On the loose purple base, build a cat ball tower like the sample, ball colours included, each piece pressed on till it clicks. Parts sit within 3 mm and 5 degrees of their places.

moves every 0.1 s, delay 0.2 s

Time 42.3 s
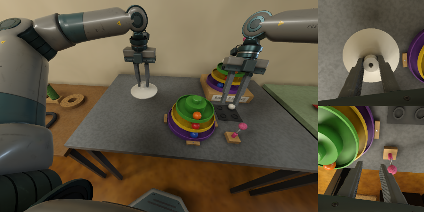C544 R573576334490593464598503479038e627508287 L479577367499600500600501491031e401519341

R522546472484504503500e512536505 L571476470
R509538474e511526500 L571476470
R503524481496501500500 L570478469
L570480470
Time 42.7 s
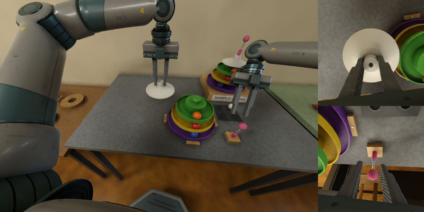C544 R589592328481579441596501471038e632522290 L503568358499600500600501491031e420512344

L570483470e570483494
L569487471
L558495475
L544503480
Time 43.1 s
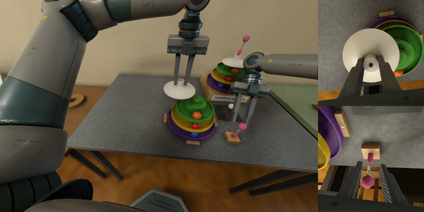C544 R590598324481577439596500470038e634525289 L525562349499600500600501491031e441506344

R498499499 L526513488
L512521494
L503523498
L500521499
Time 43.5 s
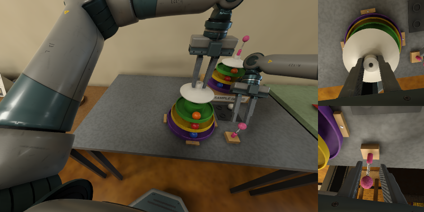C544 R590598324481577439596500470038e634525289 L540562343499600500600501491031e456504342

L499517499
L499516498
L499515499
L499515499
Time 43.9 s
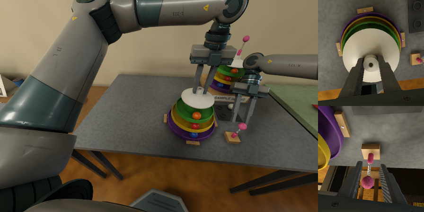C544 R589598324481577439596500470038e634525289 L542568343500600500600500491031e457507344

L499514499e499507503
L499513499
L499511499
L500513499
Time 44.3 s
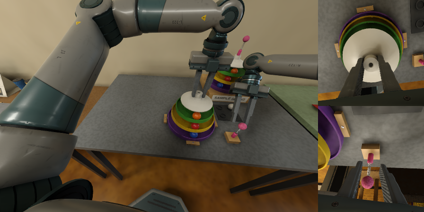C544 R590598324481577439596500470038e634525289 L542574343499600500600501491031e457510345

L500514499
L500514499
L500510499
L500505499
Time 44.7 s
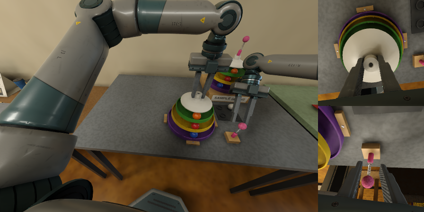C544 R590598324481577439596500470038e634525290 L542574343500600500600500491031e457510346

L500501499
L500499499
L500498499
hold
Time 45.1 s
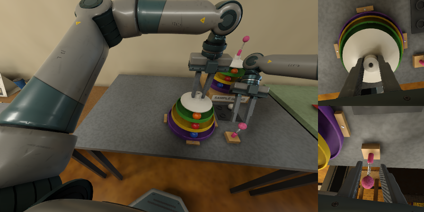C544 R590598325481577439596500470038e634525290 L542574343500600500600500491031e457510346

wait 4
R498499500
hold
hold
hold
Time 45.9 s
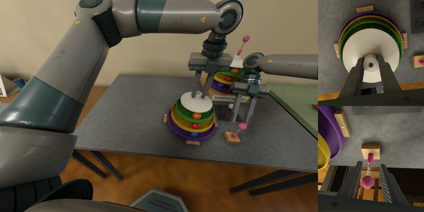C544 R590598324481577439596500470038e634525289 L542574343500600500600500491031e457510345

hold
R496511489 L500499499500500500531
R493522481 L500500499
R492527478
R493523481 L499499499
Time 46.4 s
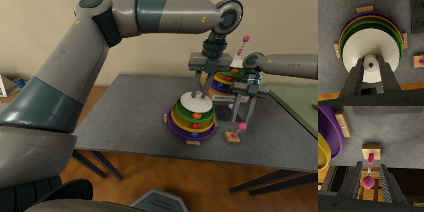C544 R589598324481577439596500470038e634525289 L542574343500600500600500491031e457510345

R494517486 L498495499
R495513488 L498489499
R496511489 L498478499
R496509490 L497469499500500500540
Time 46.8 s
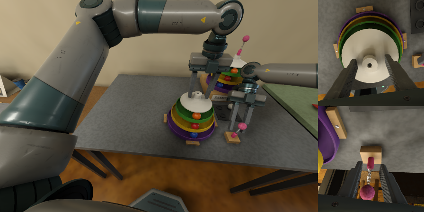C544 R587606318481577439596500471038e637529287 L542574343500600500600500491062e457510345

R497507493e500501500 L492467500500500500540
R498504495500500500469e499500501 L482470502500500500540
R498501498 L465478505500500500526e468491499
R498498499 L448486508e451495502
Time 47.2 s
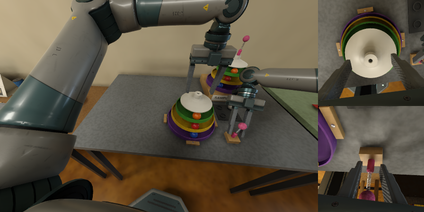C544 R586610315481577439596500470038e638530286 L541567343500600500600500491102e457506344

L435494509e439501503
L429500510e433507503
R499496499 L427504510e431511501
R499491499 L426507510e430514499
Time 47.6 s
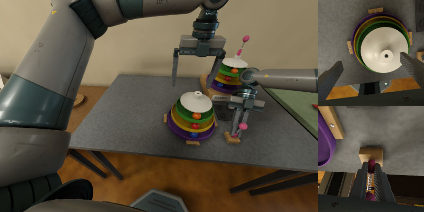C544 R586610315481576439596500470014e638529286 L529562345500600500600500491128e444504343

R499482499 L426509510e431517496
R499473499 L426511510e431519493
R499465499 L426512510e433521490
R499463499 L427513510e434524488
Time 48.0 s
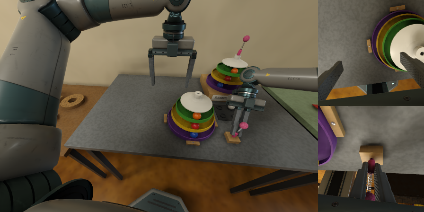C544 R586609315481576439596500470014e638528286 L510563348500600501600500491128e423507343

R500471498 L428514510e437524485
L430515510e439524482
L440513508
R500497499 L454510506
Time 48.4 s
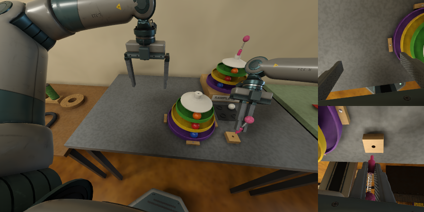C544 R586598315481577439596500470014e638523284 L485567351500600500600500491128e402513339

L472506503
hold
L494500500
hold
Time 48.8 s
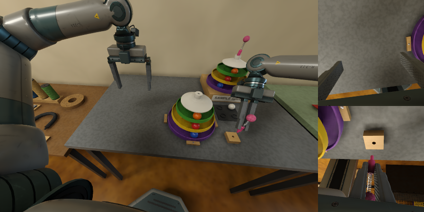C544 R586596315481576438596500470014e639523283 L469571354500600500600500491128e388519334

hold
hold
hold
hold
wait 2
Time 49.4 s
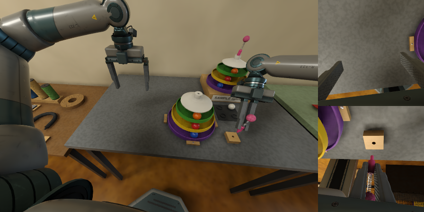C544 R586596315481576439596500470014e638523283 L468572354500600500600500491128e387520333

L499499499
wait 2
R499490499
R498480500500502500500
R495462502501505500500
R491448504500508500500e495477493 L500499499
R484439508500511500500e491472495
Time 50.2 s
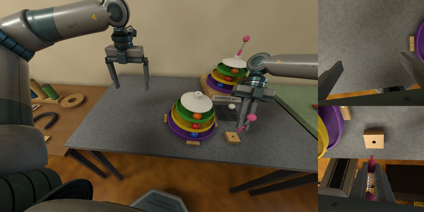C544 R586595315481576438596500470014e638522283 L468572354500600500600500491128e387520333

R477437512500512500500e485470500
R468440517500513500500e480472507
R460446522500513500500e474474514
R452454527499514500500e469478520
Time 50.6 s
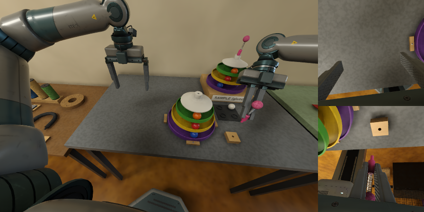C544 R583578317475577441592500461014e637514281 L468571354500600500600500491128e387520333

R446463531500514500500e465482525
R442473534500514500500e463486528
R439482535500513500500e461490530
R438490536500513501500e460495531
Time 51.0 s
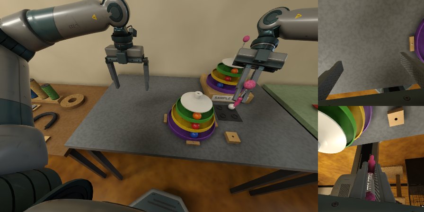C544 R569563325467577445586500449014e628506285 L468571354500600500600500491128e387520333

R440496535500512501500e460499531
R449500530
R461502522
R476502513
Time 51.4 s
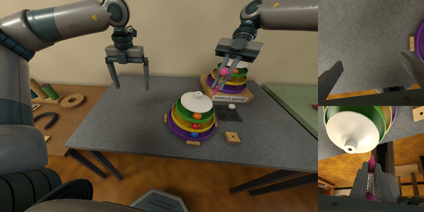C544 R551559336460577449578499438014e617503294 L468572354500600500600500491128e387520333

hold
R496500501501501500500
hold
hold
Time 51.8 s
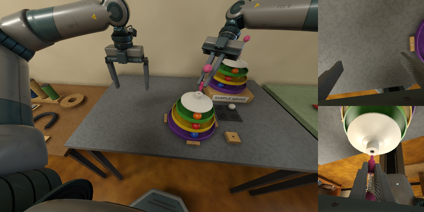C544 R541559342458577451576500435014e610504299 L468571354500600500600500491128e387520333

hold
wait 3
R502500498
hold
hold
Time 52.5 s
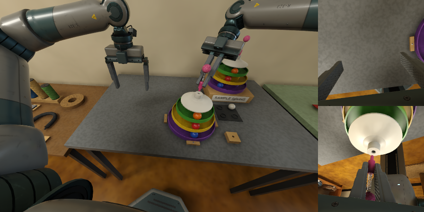C544 R541560342458577452575500434014e610504299 L468571354500600500600500491128e387520333

hold
R501499499
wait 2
R500503498
R500506498
R500509498
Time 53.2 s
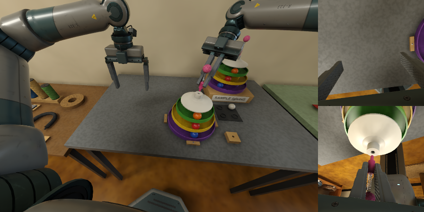C544 R541560342458577452575500434014e610504299 L468571354500600500600500491128e387520333

R501509498
R501509499
R501508499
R500509499
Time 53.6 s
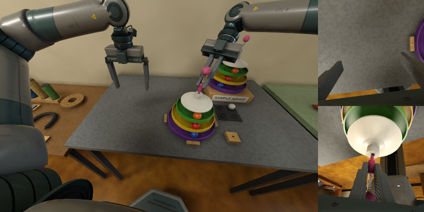C544 R541562342458577452575500434014e610505299 L468571354500600500600500491128e387520333

R500510499
R500511499
R501511499e499505504
R501510498
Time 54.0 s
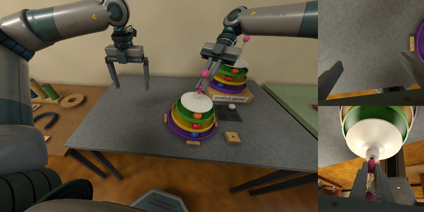C544 R541565342458577452575500434014e611506300 L468571354500600500600500491128e387520333

R501510499
R501511499
R500511499
R500508499
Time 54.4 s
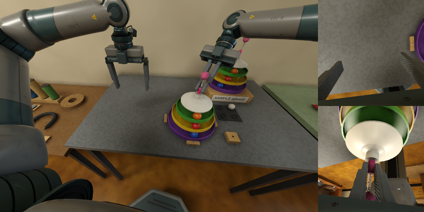C544 R541567342457577452575500434014e611507300 L468571354500600500600500491128e387520334

R500504499
R500501499
R500499499
hold
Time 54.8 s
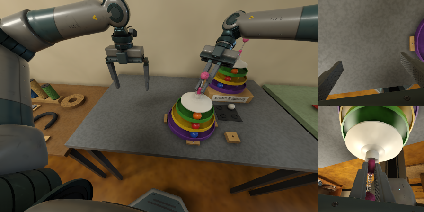C544 R541567342457576452575500434014e611507301 L468572354500600500600500491128e387520334

hold
hold
R501500499500500500536
hold
hold
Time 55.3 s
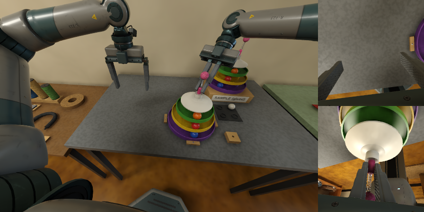C544 R541566342458577452575500434014e611507300 L468571354500600500600500491128e387520333

hold
R502496500
R504491502
R508484507
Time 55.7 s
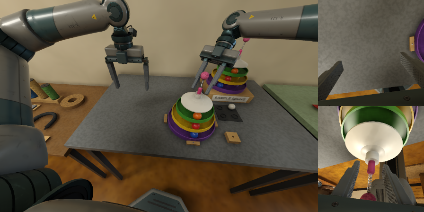C544 R541567342458577451575499434050e611507300 L468571354500600500600500491128e387520333

R511478511
R516470516e486496506
R521465521501500500540e482495508
R527467524504500497540
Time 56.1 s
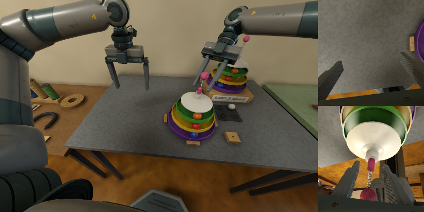C544 R543564343458577452575500434050e610507300 L468571354500600500600500491128e387520333

R534475526508500493540
R543485528513500488540
R550493529516500486536
R548499526515500487500
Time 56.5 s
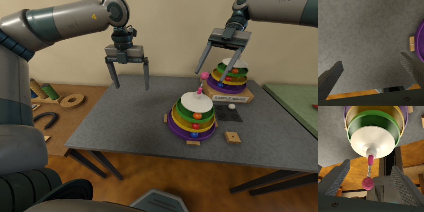C544 R550554351459579454575500434092e606504301 L468571354500600500600500491128e387520333

R541502520512500489500e498494498
R528502513e497496500
hold
hold
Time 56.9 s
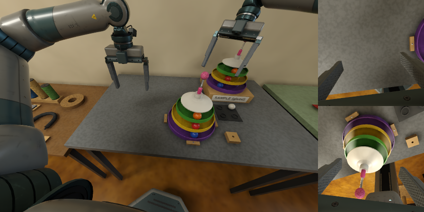C544 R564552360470589466575500434128e605501300 L468571354500600500600500491128e387520333

hold
hold
hold
hold
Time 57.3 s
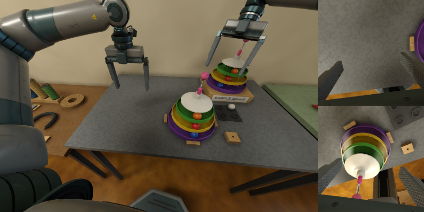C544 R567553362473591469575500434128e605500299 L468572354500600500600500491128e387520333

hold
hold
hold
hold
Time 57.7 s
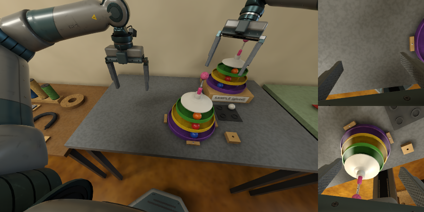C544 R568553362473591469575500434128e605500299 L468572354500600500600500491128e387520333

hold
hold
hold
hold
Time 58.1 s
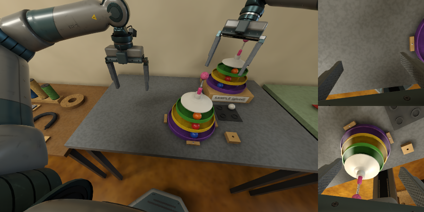C544 R568553362473591469575500434128e605500299 L468572354500600500600500491128e387520333

done
